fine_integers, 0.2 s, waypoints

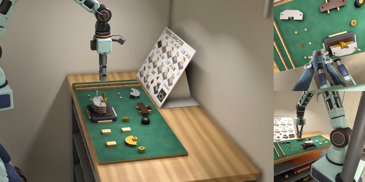R 499 -69 144, 1 0 -100, -22 -97 -1, 12. Base. Camera -244 -1776 851, 44 81 -38, 89 -46 3
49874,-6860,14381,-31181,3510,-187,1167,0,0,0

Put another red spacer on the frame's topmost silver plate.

46921,-9805,14952,-31201,3531,-73,941,5,-1,0
